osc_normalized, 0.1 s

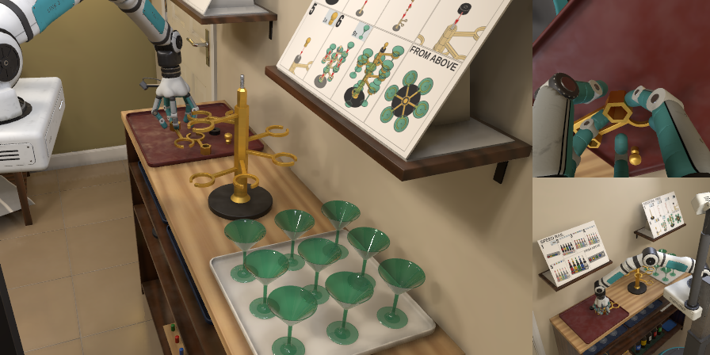R 442 534 926, 5 -10 -99, 98 17 3, 69, tips 0 -39 146, 20 -7 148, 26 36 146, -26 36 147, -21 -7 148. Base. Camera 351 -1014 1587, 21 85 -49, 97 -23 4

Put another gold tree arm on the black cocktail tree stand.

[-0.002, -0.037, 0.057, 0.000, 0.000, -0.014, 0.11, 0.000, 0.000, 0.000, 0.000, 0.000, 0.000, 0.000, 0.000, 0.000, 0.000, 0.000, 0.000, 0.000, 0.000, 0.000, 0.000, 0.000, 0.000]
